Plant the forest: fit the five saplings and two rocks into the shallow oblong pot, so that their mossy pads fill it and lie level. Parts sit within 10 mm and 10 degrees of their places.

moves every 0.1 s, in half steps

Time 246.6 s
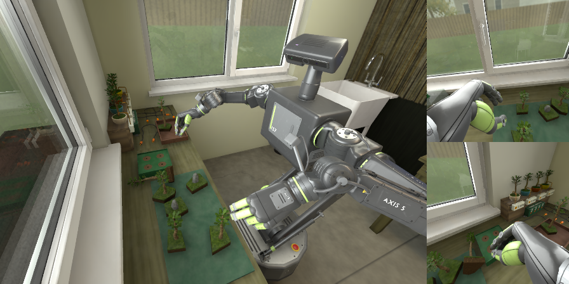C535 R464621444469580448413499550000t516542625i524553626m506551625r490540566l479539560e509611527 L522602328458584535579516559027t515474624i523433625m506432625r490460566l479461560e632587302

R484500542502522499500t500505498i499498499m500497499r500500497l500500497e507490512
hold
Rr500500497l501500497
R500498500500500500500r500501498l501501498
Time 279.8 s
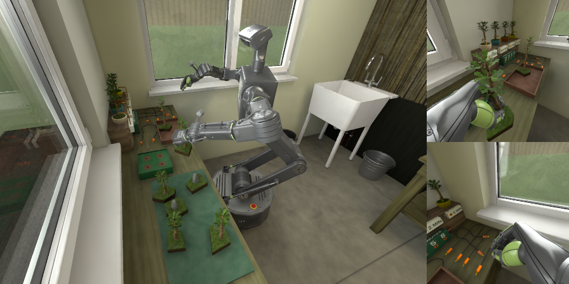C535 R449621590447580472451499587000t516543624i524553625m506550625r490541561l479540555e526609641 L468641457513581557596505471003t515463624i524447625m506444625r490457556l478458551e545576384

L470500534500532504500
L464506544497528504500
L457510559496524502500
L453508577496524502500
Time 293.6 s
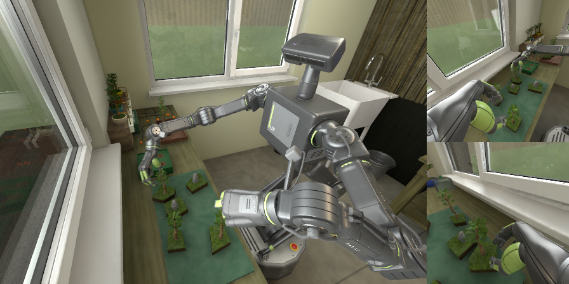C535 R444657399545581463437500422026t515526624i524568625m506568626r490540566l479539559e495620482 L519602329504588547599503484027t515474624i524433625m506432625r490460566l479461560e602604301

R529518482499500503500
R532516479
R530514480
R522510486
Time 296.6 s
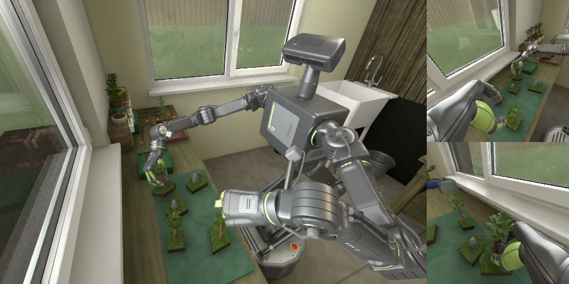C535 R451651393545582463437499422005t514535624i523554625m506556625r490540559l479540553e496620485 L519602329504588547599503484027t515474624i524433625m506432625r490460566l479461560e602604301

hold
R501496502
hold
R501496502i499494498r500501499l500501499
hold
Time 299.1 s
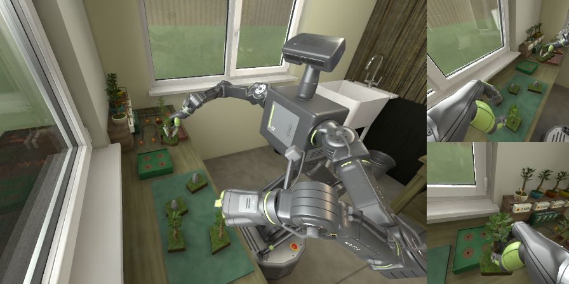C535 R449637465483587454404496528005t515535624i524554625m506556625r490543556l478542551e522603545 L519602329504588547599503484027t515474624i524433625m506432625r490460566l479461560e602604301

R521496600504538500500
R520498598504538500500
R520500598504536498500
R519502594505536497500t501513496m500492496
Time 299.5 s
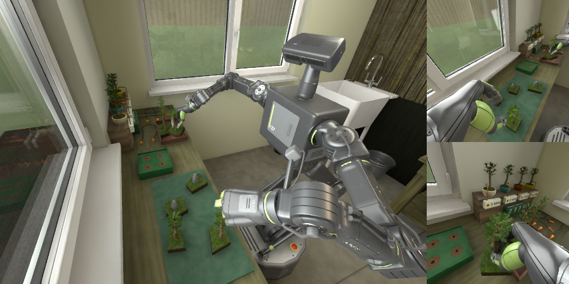C535 R453637487472588463415495553005t515535624i524554625m506556625r490543556l478542551e533591553 L519602329504588547599503484027t515474624i524433625m506432625r490460566l479461560e602604301

R517502591505538497500
R513504588503538496500
R508506584503536496500
R506508579505538497500
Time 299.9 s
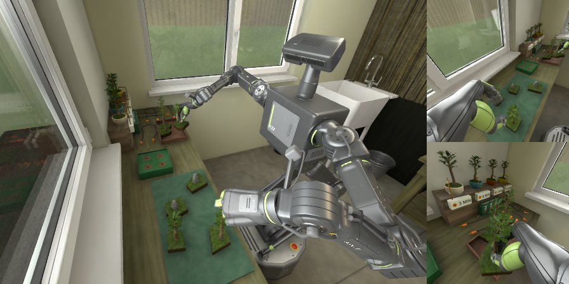C535 R455638506465590474433495574005t514535624i524554625m507556625r490543556l478542551e540583555 L519602329504588547599503484027t515474624i524433625m506432625r490460566l479461560e602604301

R501510574505538497500
R496512568503538496500
R487514561503536496500
R480516552503536496500
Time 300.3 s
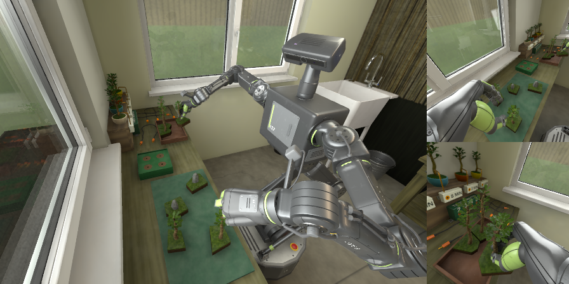C535 R454641522461591486456495590005t514535624i524553625m507556625r490543556l478542551e539584555 L519602329504588547599503484027t515474624i524433625m506432625r490460566l479461560e602604301

R471518543503538496500
R463520533503538496500
R458524523503536496500t503513496i499495498m499491495
R458526511503534496500e443564460
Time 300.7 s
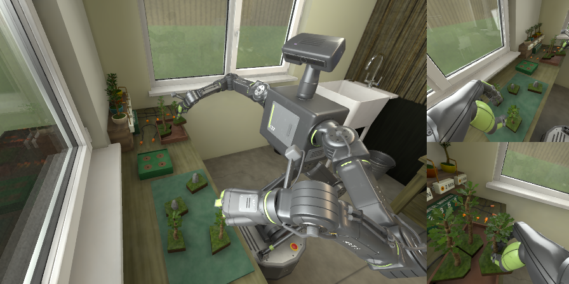C535 R446646531462592499483495598005t514535624i524553625m507556625r490543556l478542551e530596550 L519602329504588547599503484027t515474624i524433625m506432625r490460566l479461560e602604301

R467522502503526496500
R480514497504518498500
R492508498502510499500
R500502500
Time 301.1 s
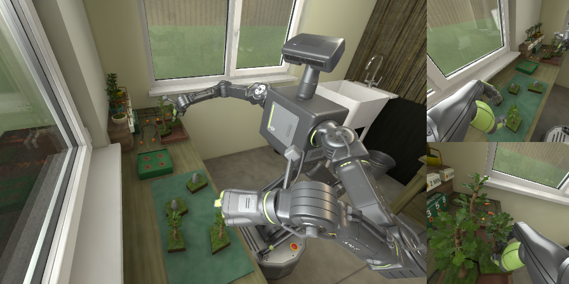C535 R440651531464593505498493600005t515535624i524554625m507556625r490543556l478542551e522604544 L519602329504588547599503484027t515474624i524433625m506432625r490460566l479461560e602604301

R503498501501502502500
hold
hold
hold
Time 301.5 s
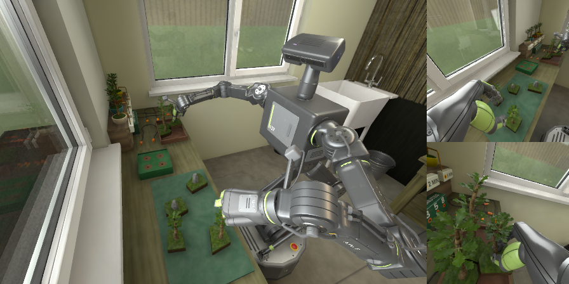C535 R441651531463593506499493600005t515535624i524554625m507556625r490543556l478542551e522604544 L519602329504588547599503484027t515474624i524433625m506432625r490460566l479461560e602604301

hold
hold
R502496499
R503496496
hold
hold
R503496501
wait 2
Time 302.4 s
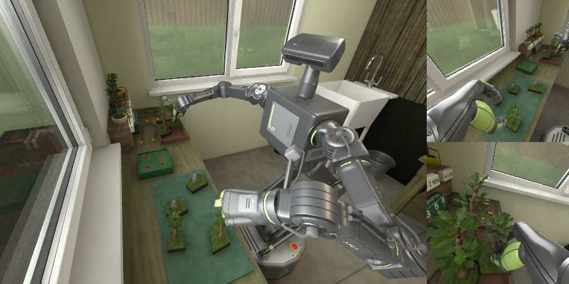C535 R441651531463593506499493600005t515535624i524554625m507556625r490543556l478542551e522605544 L519602329504588547599503484027t515474624i524433625m506432625r490460566l479461560e602604301

R504496498502502499500
R504498498504502500500
R504500498504502500500
R502504499
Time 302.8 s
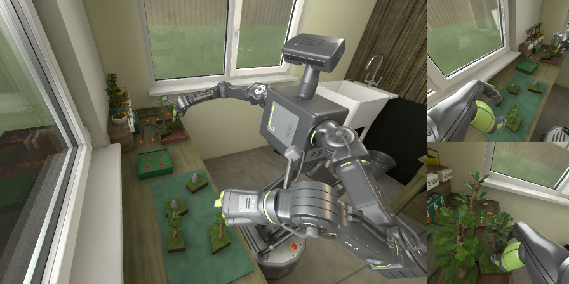C535 R441651531464593509500491600005t515535624i524554625m507556625r490543556l478542551e521605543 L519602329504588547599503484027t515474624i524433625m506432625r490460566l479461560e602604301

R502508499502502499500
R502508499
R502504499i499496499
R500500500
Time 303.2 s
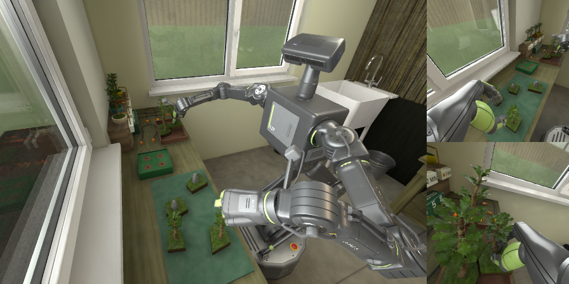C535 R441653530464593510501490599005t515535624i524554625m507556625r490543556l478542551e521606542 L519602329504588547599503484027t515474624i524433625m506432625r490460566l479461560e602604301

R497498499
R496498497499500503500
R499498498498500505500
R503500501498500508500
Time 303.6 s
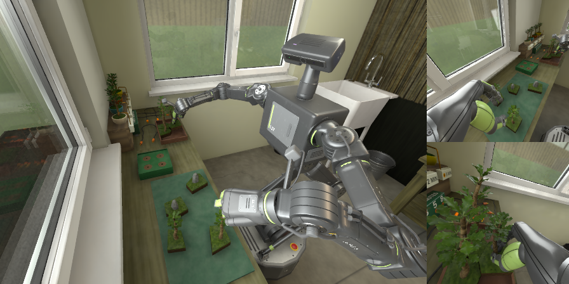C535 R440654530463592509501491600005t515535624i524554626m507556625r490543556l478542551e521607542 L519602329504588547599503484027t515474624i524433625m506432625r490460566l479461560e602604301

R506502503495500512500
R508506502494500514500
R510506502495500512500
R509506500496500509500
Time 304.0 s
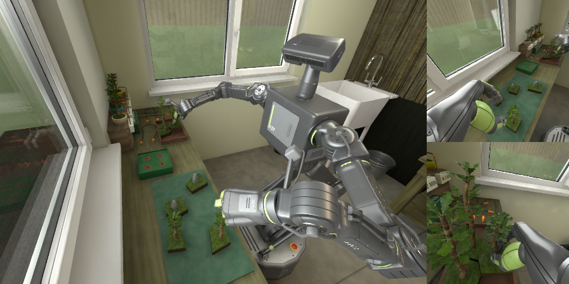C535 R441655531455589506502494600005t515535624i524554626m507556625r490543556l478542551e524605545 L519602329504588547599503484027t515474624i524433625m506432625r490460566l479461560e602604301

R507506501
R504504503499500503500
hold
hold
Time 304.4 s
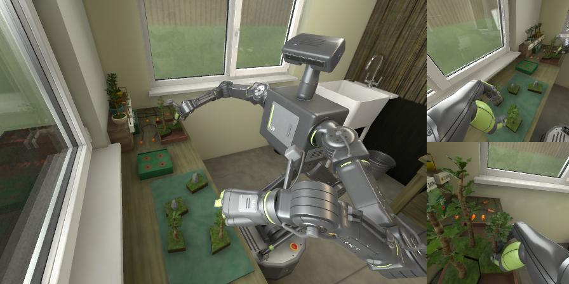C535 R441657531452588505502495600005t515535624i524554626m507556625r490543556l478542551e525605546 L519602329504588547599503484027t515474624i524433625m506432625r490460566l479461560e602604301

hold
R506500503
R508504507
R507508505
R506510503
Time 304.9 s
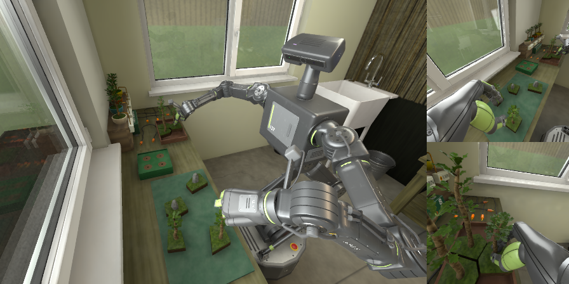C535 R442658532452588505501496600005t515535624i524554626m507555624r490543556l478542551e526604546 L519602329504588547599503484027t515474624i524433625m506432625r490460566l479461560e602604301

hold
R504500503
hold
hold
R503498501
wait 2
Rt500507498i499498499m499496498
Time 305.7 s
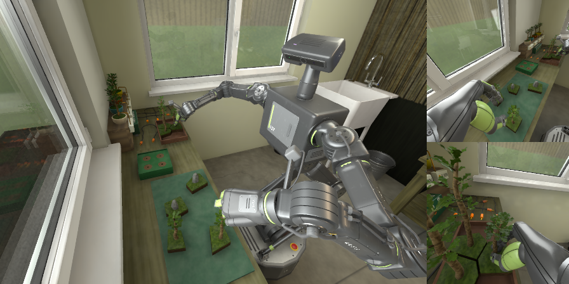C535 R443659532452588505502495600005t516535624i524554626m507555624r490543556l478542551e526605547 L519602329504588547599503484027t515474624i524433625m506432625r490460566l479461560e602604301

R503496501t500499500i500499500m500499500
R504496500t500498500i500502500m500502500
R507494501t500496500i500504500m501505500
R514492501t500491500i500514500m500511500r500499502l500499501
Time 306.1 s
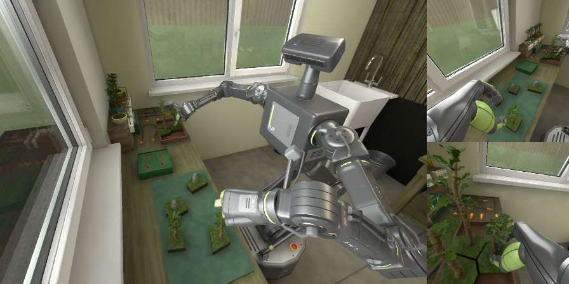C535 R443659532452588505502495600010t515532625i524556626m507557624r490543556l478542551e526604547 L519602329504588547599503484027t515474624i524433625m506432625r490460566l479461560e602604301

R525490500t500491500i500515499m500510501r501497503l501497503
R533486498t500495500i500510500r500499505l501498505
R539478497500498500500t500499500i500502500r500499504l501499503
R545464494500492500500t500502500m499501500r500501505l500500502
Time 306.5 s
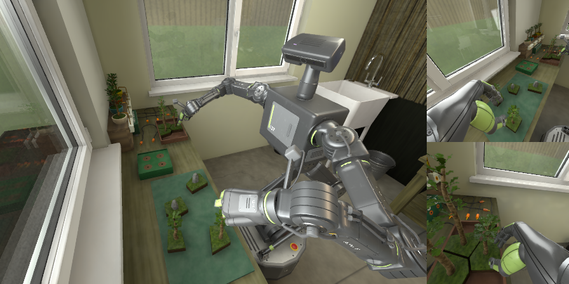C535 R450656532452588505501495600028t515524625i524569626m507567625r490541560l479539555e530599550 L519602329504588547599503484027t515474624i524433625m506432625r490460566l479461560e602604301

R546452489498484501500r500499505l500500502
R548452472498474501500
R546460450498466501500m500501500r500499503
R538472430498462501500l501500502
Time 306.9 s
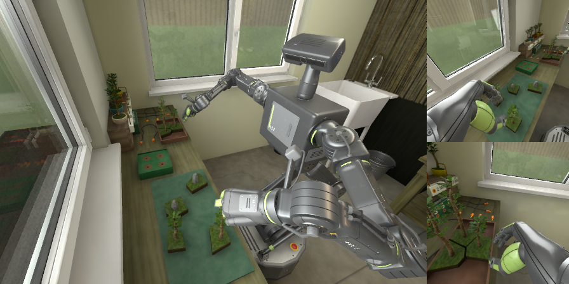C535 R460647525452587495483496598026t515526625i524568626m506567625r490540565l478539557e537587555 L519602329504588547599503484027t515474624i524433625m506432625r490460566l479461560e602604301

R525484419498462501500
R513492409498462501500
R503498403499462503500l500500501
R493500402497462504500l500500501
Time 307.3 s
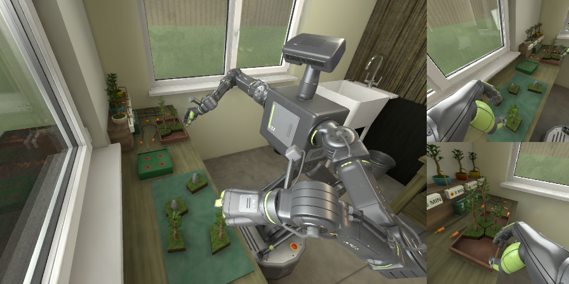C535 R463645505454587481456496590027t515526625i524568626m506568625r490540566l479539559e536589554 L519602329504588547599503484027t515474624i524433625m506432625r490460566l479461560e602604301

R488502400496462502500
R483504400498464501500
R478506399498464501500e454556465
R474504400496464502500e457550462
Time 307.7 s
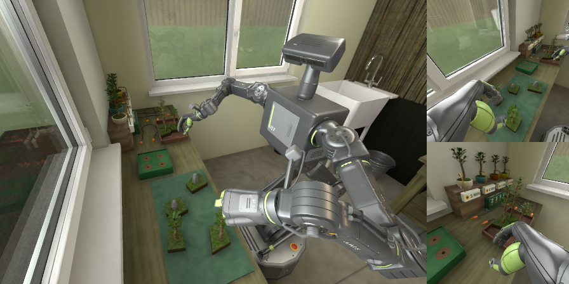C535 R460646483461586468433497574027t515526625i524568626m506568625r490540566l479539559e527602548 L519602329504588547599503484027t515474624i524433625m506432625r490460566l479461560e602604301

R471502400496464502500
R471504402498464501500
R470502401496464502500
R470502401496464502500
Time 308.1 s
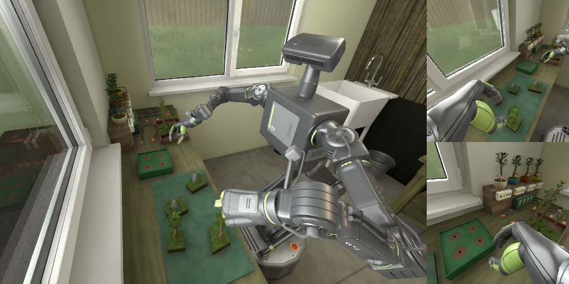C535 R453647460471585457415498553027t515526625i524568626m506568625r490540566l479539559e518613538 L519602329504588547599503484027t515474624i524433625m506432625r490460566l479461560e602604301

R470500401496462502500
R471500400498462501500e458522443
R471498400497464499500e459516440
R473496399496464500500e462514437
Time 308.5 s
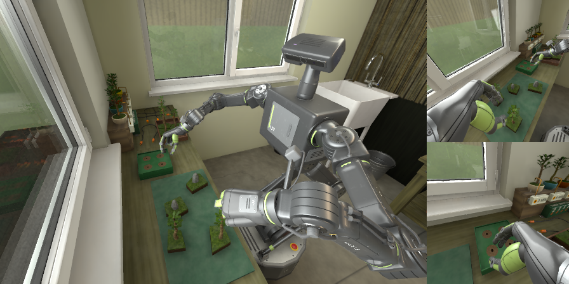C535 R448648440482585450405498531027t515526625i524568626m506568625r490540566l479539559e509618525 L519602329504588547599503484027t515474624i524433625m506432625r490460566l479461560e602604301

R477496401496464500500e464510437
R480498399496462502500e464506433
R486496401498462501500
R489496399497462499500
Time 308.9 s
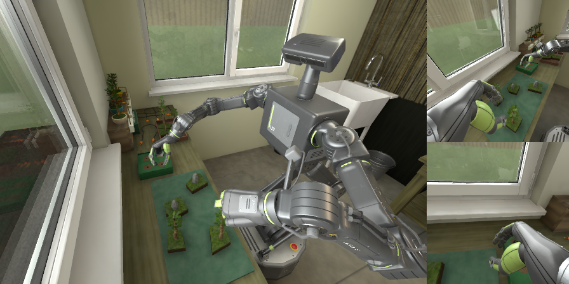C535 R443647415499584446400499499027t515526625i524568626m506568625r490540566l479539559e501620510 L519602329504588547599503484027t515474624i524433625m506432625r490460566l479461560e602604301

R492496400497462499500
R497496402497464499500
R505496402497464499500
R512498403496464500500
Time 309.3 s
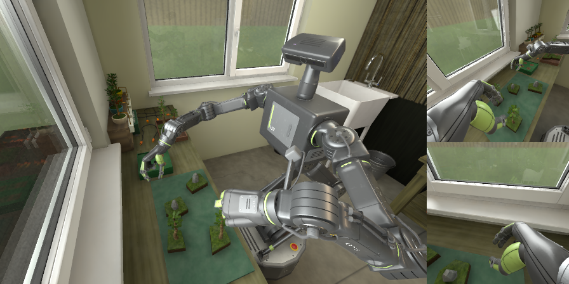C535 R443647393516583447404500471027t515526625i524568626m506568625r490540566l479539559e496618492 L519602329504588547599503484027t515474624i524433625m506432625r490460566l479461560e602604301

R518498402496462500500
R525500403497462499500
R532502403497464499500
R539506407497464499500
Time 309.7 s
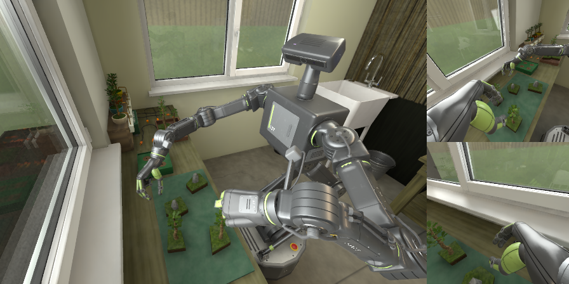C535 R448648371531582451416500445027t515526625i524568626m506568625r490540566l479539559e495617471 L519602329504588547599503484027t515474624i524433625m506432625r490460566l479461560e602604301

R545510410498464501500
R549518422500468500500
R550524432500470500500e525478412
R537522455497478499500e521478437
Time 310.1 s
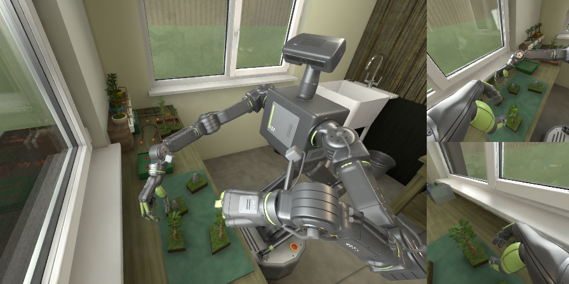C535 R459652353544581461433501426027t515526625i524568626m506568625r490540566l479539559e500613450 L519602328504588547599503484027t515474624i524433625m506432625r490460566l479461560e602604301

R522516477498488501500e513486461
R511510494e506494481
R503502501e502494492
R502498504500500500500e499492498
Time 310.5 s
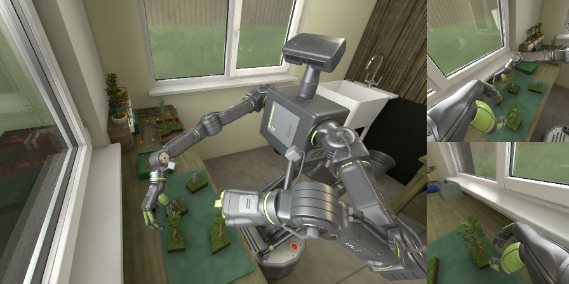C535 R461655350546581463437500422027t515526625i524568626m506568625r490540566l479539559e501611446 L519602329504588547599503484027t515474624i524433625m506432625r490460566l479461560e602604301

hold
hold
hold
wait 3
R503498505
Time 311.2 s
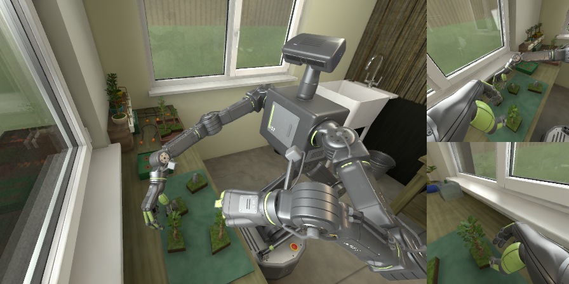C535 R462655350546581463437500422027t515526625i524568626m506568625r490540566l479539559e501611446 L519602329504588547599503484027t515474624i524433625m506432625r490460566l479461560e602604301

hold
hold
hold
R511506494
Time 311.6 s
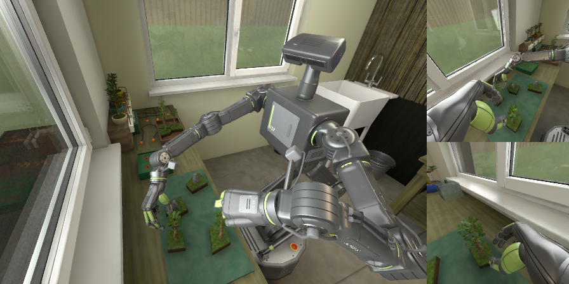C535 R462655350546581463437500422027t515526625i524568626m506568625r490540566l479539559e501611446 L519602329504588547599503484027t515474624i524433625m506432625r490460566l479461560e602604301

R519516485e508500485
R529522478e508498480
R532520474e510498481
R531516477e510500481
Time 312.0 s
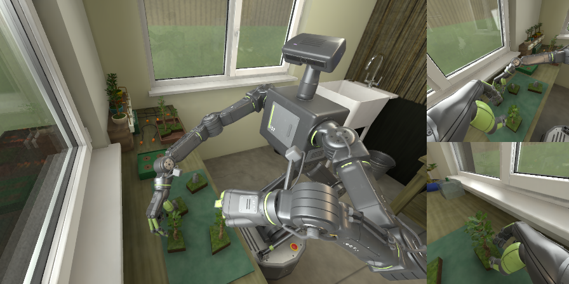C535 R467659345546581463437500422027t515526625i524568626m506568625r490540566l479539559e502611444 L519602329504588547599503484027t515474624i524433625m506432625r490460566l479461560e602604301

R524512485e507498487
R515504494
hold
hold
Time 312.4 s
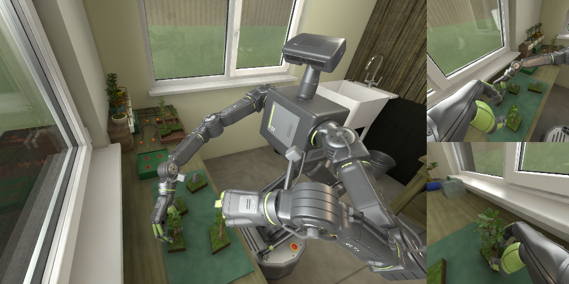C535 R470661342546581463437500422027t515526625i524568626m506568625r490540566l479539559e503611443 L519602329504588547599503484027t515474624i524433625m506432625r490460566l479461560e602604301

hold
Rt500506500i500494500m500495500
hold
Ri500493500
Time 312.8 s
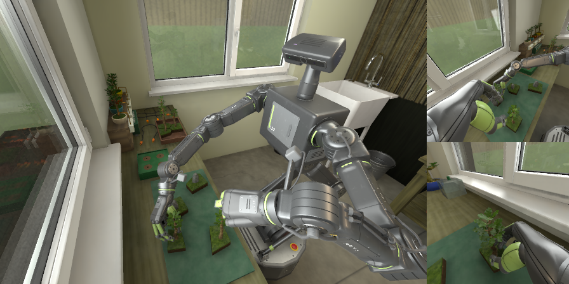C535 R470661343546581463437500422017t515531625i524563626m506564625r490540566l479539559e503611443 L519602329504588547599503484027t515474624i524433625m506432625r490460566l479461560e602604301

Rt500505500i500493500m500495500
Rt500505500i500493500m500495500
Rt500505499i500493499
Rt500505500i500493499m500495500
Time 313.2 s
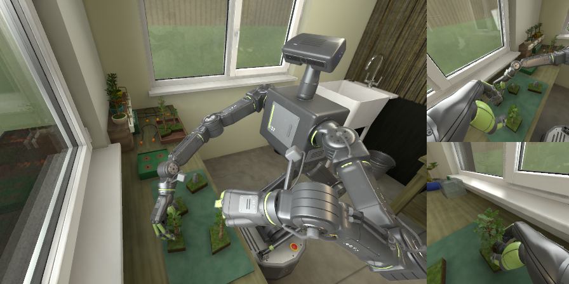C535 R470661343546581463437500422007t515535625i524556626m506559625r490540566l479539559e503611443 L519602329504588547599503484027t515474624i524433625m506432625r490460566l479461560e602604301

Rt500500499i499498499m500495500
Rm500495500
Rt500504499i499497499m500499499
Rt501511497i499494498m500499498r500500498l500500499
